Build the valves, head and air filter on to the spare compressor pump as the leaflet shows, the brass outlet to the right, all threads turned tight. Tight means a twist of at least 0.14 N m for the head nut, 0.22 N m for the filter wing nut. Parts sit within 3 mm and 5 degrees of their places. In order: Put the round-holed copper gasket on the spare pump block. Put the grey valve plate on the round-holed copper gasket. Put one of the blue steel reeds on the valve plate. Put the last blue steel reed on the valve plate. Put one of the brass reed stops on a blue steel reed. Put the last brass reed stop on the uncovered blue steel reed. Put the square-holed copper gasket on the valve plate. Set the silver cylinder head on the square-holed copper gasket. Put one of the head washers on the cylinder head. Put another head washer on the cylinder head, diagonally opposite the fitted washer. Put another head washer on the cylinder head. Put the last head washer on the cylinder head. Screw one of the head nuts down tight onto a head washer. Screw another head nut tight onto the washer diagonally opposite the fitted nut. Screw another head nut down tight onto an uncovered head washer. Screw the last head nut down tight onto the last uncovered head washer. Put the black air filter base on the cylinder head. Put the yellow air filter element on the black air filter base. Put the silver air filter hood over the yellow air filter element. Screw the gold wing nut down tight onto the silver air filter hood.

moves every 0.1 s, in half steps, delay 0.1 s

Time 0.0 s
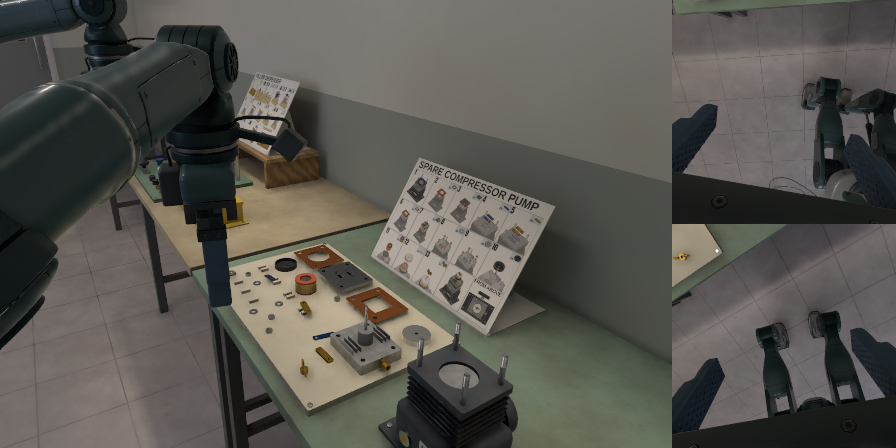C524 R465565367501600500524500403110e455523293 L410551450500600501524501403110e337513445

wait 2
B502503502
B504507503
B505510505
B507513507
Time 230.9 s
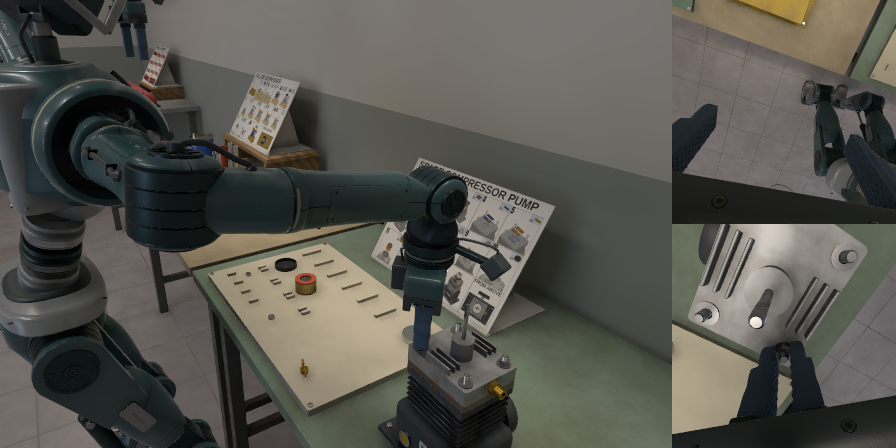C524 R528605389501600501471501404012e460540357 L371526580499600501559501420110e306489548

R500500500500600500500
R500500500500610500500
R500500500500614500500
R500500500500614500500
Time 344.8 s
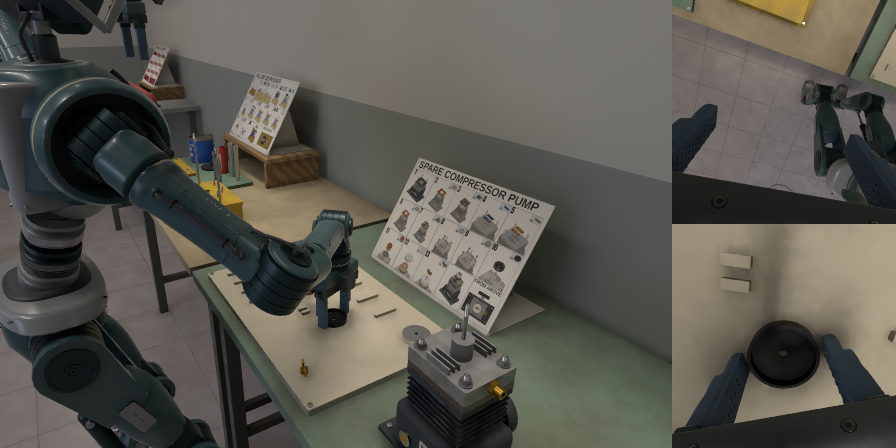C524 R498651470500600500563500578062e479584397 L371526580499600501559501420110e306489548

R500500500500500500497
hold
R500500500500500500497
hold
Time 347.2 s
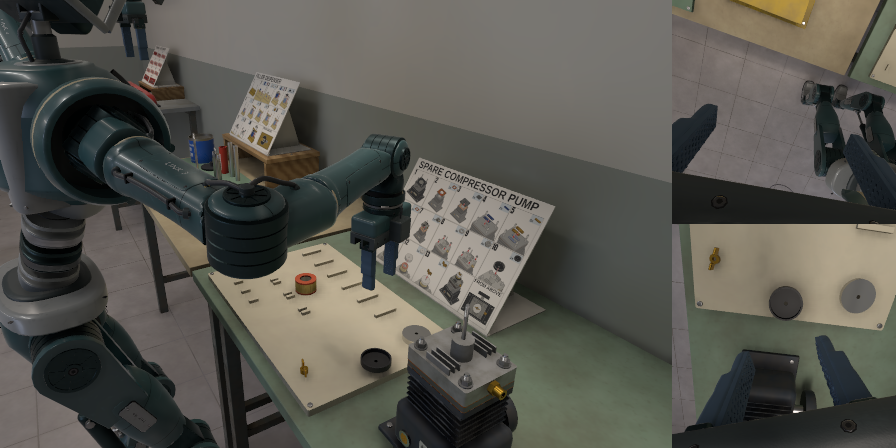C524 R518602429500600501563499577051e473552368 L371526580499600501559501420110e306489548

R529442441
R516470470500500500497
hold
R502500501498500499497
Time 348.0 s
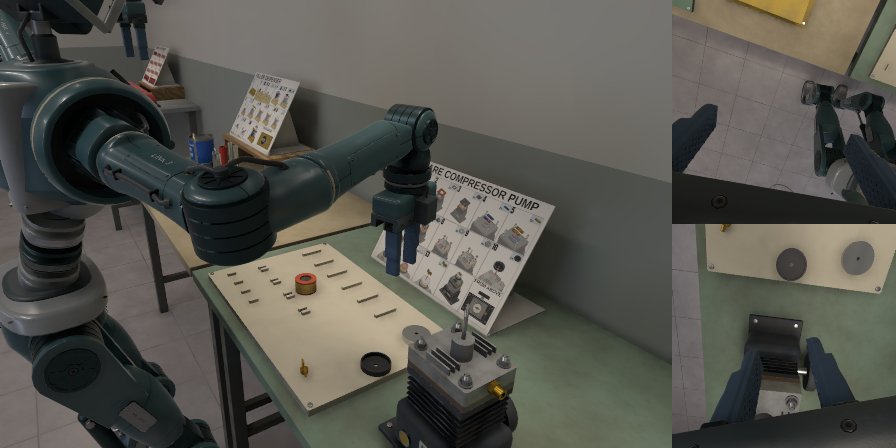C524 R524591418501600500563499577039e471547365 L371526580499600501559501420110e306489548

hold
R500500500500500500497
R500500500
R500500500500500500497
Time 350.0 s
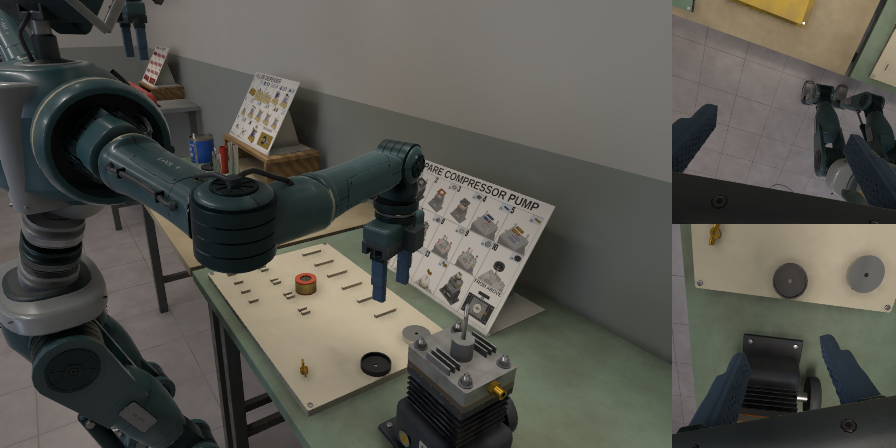C524 R521607424501600500563499577066e472551366 L371526580499600501559501420110e306489548

R482606534
R483600532
R485590528500500500500
R490568519
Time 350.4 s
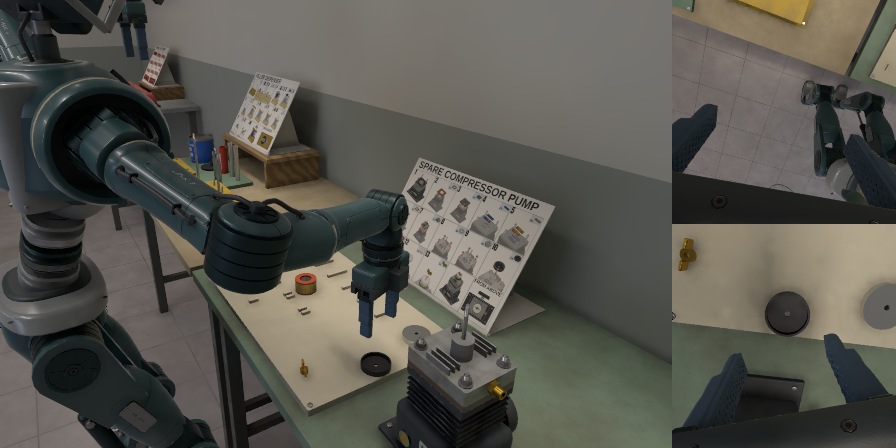C524 R518629431500600500563500577068e474560371 L371526580499600501559501420110e306489548

R493542512
R497520505
hold
hold
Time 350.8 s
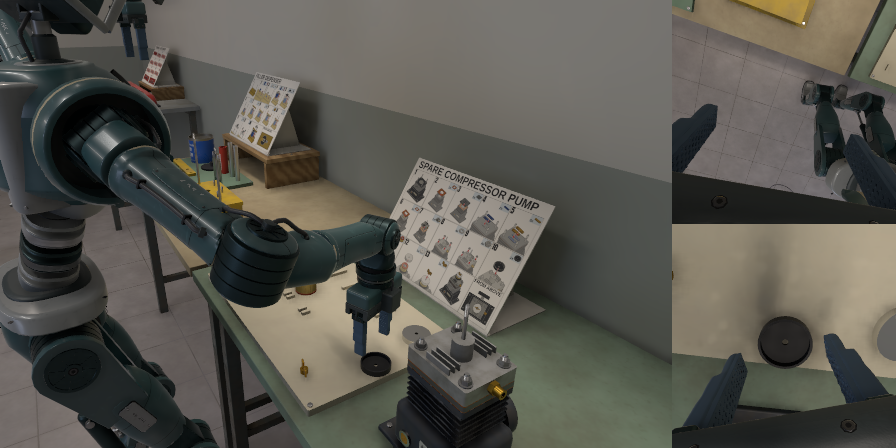C524 R516640434500600500563500577068e474565374 L371526580499600501559501420110e306489548

R508516493
R514534487
R511544488
R506542494
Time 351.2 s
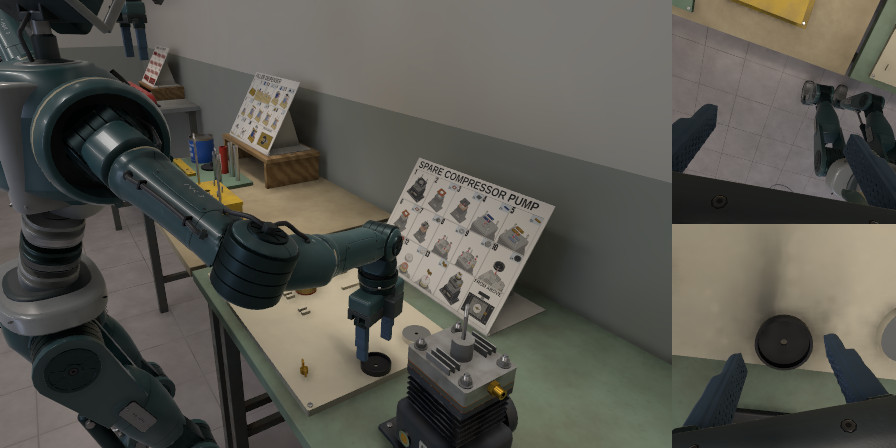C524 R517643433500600500563500577068e474567374 L371526580499600501559501420110e306489548

R501534498
R501522498
R500510500
R500504500
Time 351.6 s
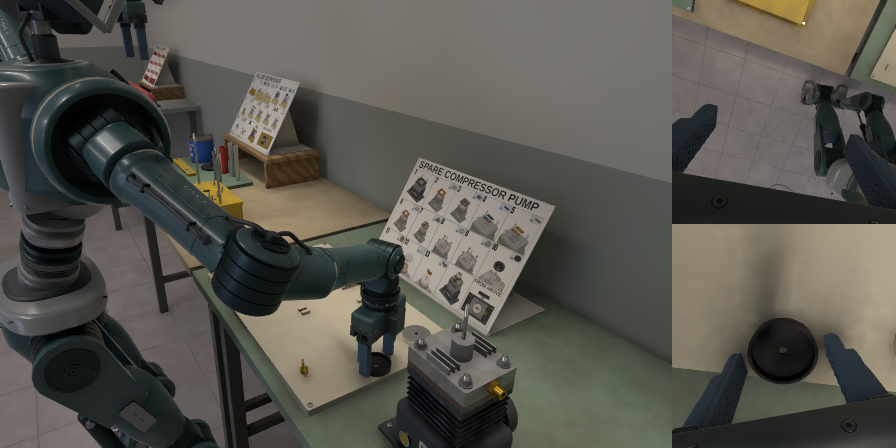C524 R518650432500600500563500577068e474570376 L371526580499600501559501420110e306489548

hold
hold
R500500500500500500497
hold
R500500500500500500497
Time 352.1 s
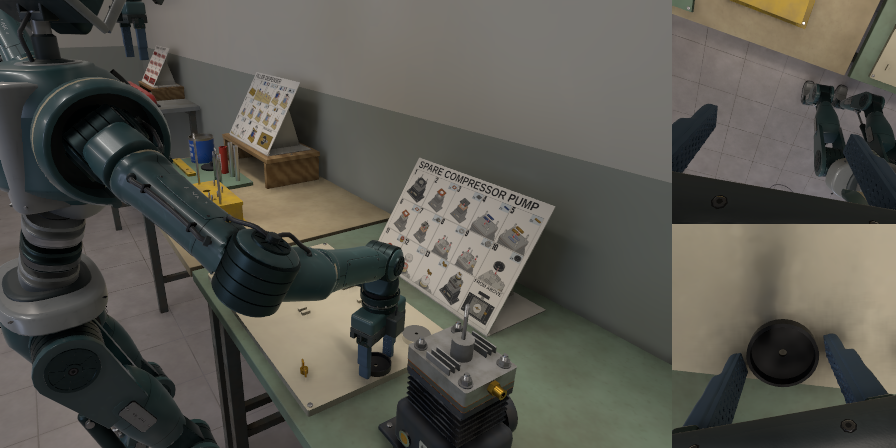C524 R518651432500600500563500577068e474570376 L371526580499600501559501420110e306489548

hold
R500500500500500500497
hold
R500500500500500500497
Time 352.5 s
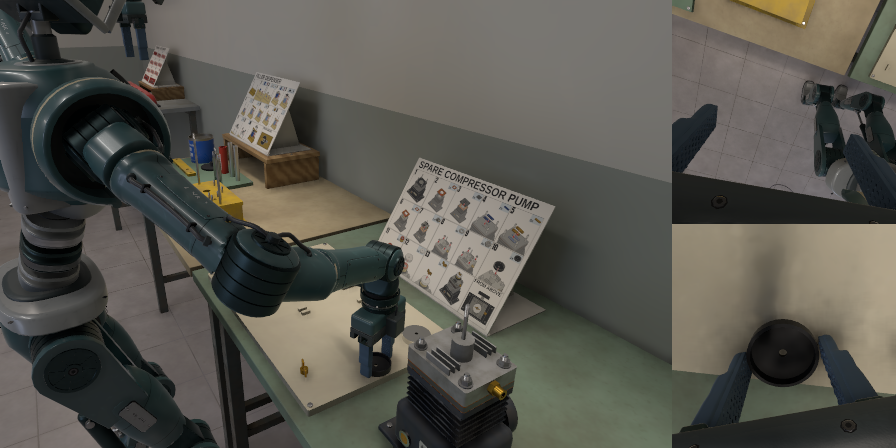C524 R518651432500600500563500577059e474570376 L371526580499600501559501420110e306489548

hold
R500500500500500500497
hold
R500496500
R501476498
R502452496
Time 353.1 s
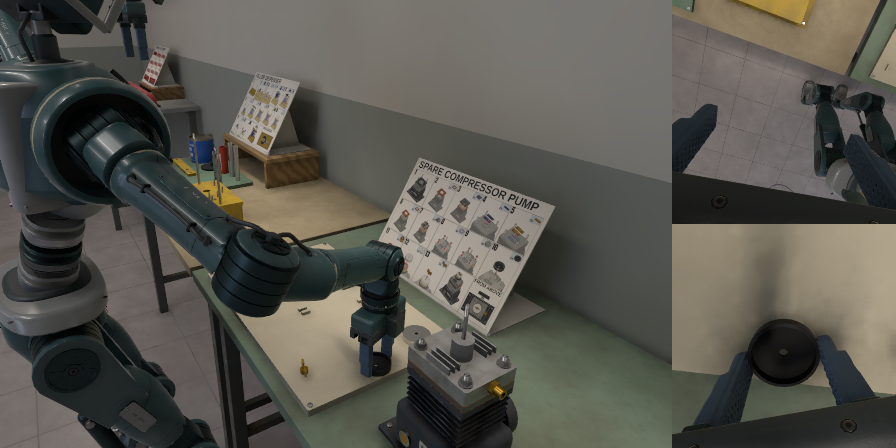C524 R518650432500600500563500577057e474570376 L371526580499600501559501420110e306489548

R508426484
R515408472
R521396461
R520396458
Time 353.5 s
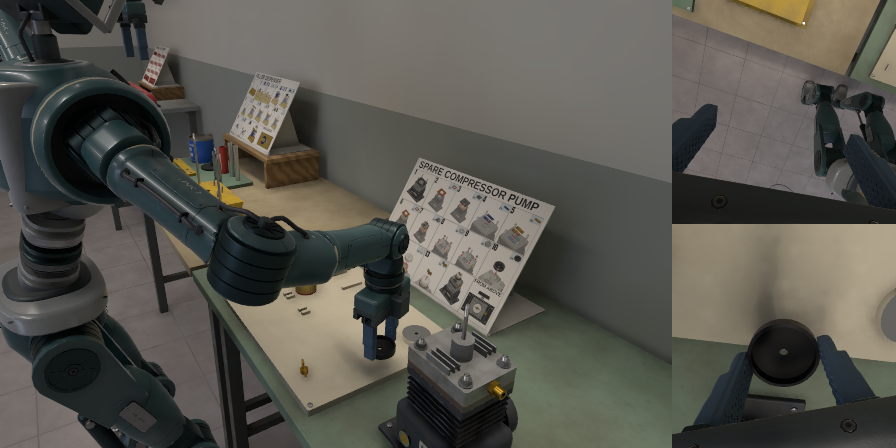C524 R519639430500600500563499577057e474562372 L371526580499600501559501420110e306489548

R521396457
R521394457
R521394457
R522394458
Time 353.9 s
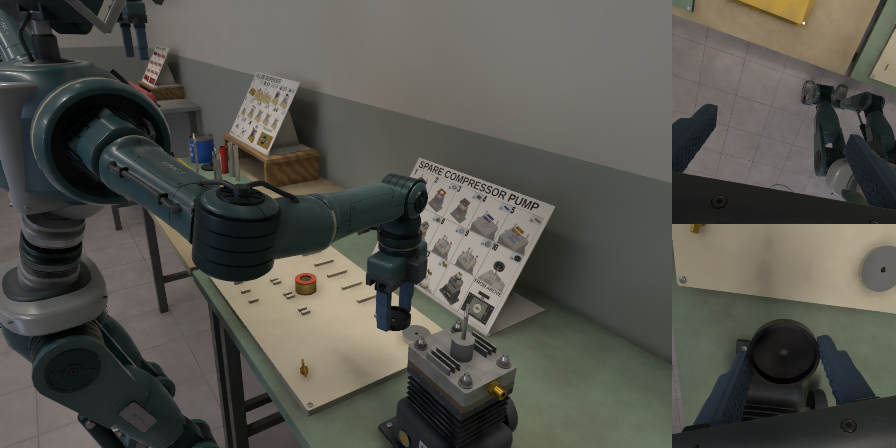C524 R524615420501600500563499577057e471552366 L371526580499600501559501420110e306489548

R522396458
R522398455500500500500
R524400450
R528408443
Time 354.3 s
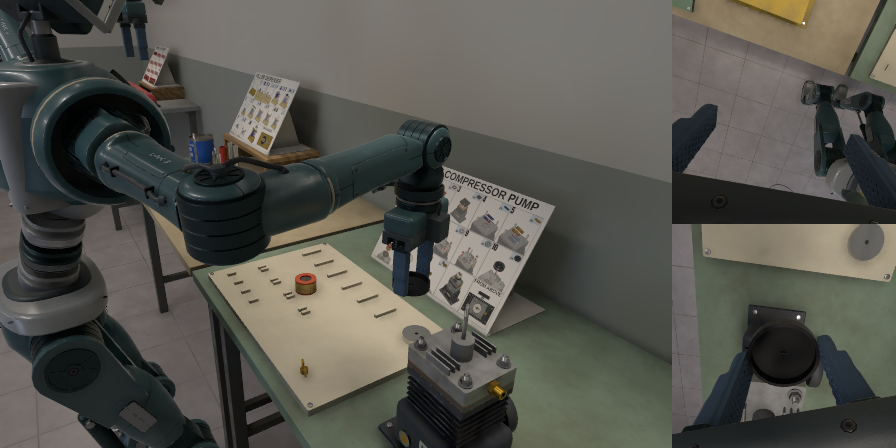C524 R528593411501600500563499577057e469546364 L371526580499600501559501420110e306489548

R537432427500500500500
R544458412
R544488408
R541512418
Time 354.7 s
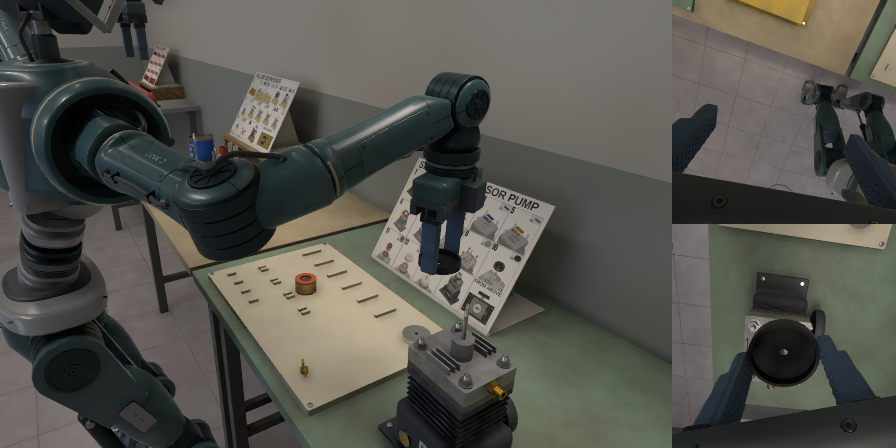C524 R536578396500600501563499577057e470545365 L371526580499600501559501420110e306489548

R526530446
R513536475
R504526493
hold
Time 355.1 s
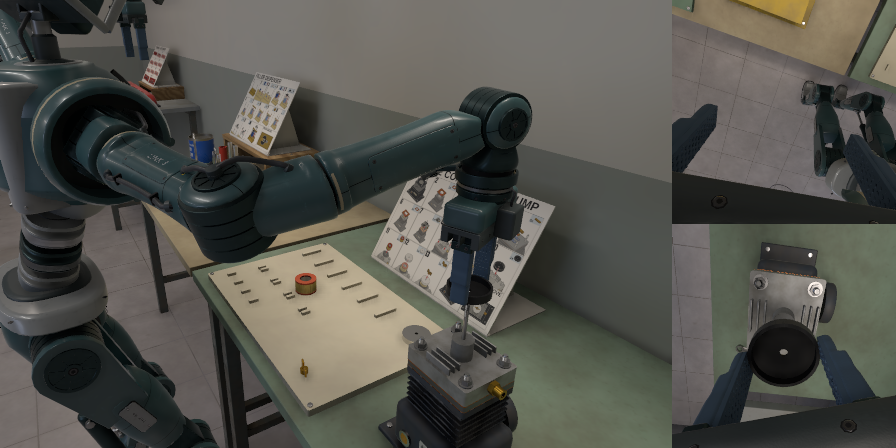C524 R541582384500600501563499577057e471546365 L371526580499600501559501420110e306489548

hold
hold
R500508500
R497514501
